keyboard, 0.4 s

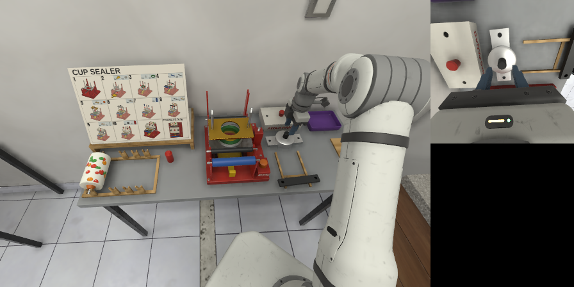R 319 638 556, -1 100 1, 10 1 -100, 44. Base. Head 36 53. Camera 736, 0 80 60, 100 0 0

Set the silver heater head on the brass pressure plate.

> f40
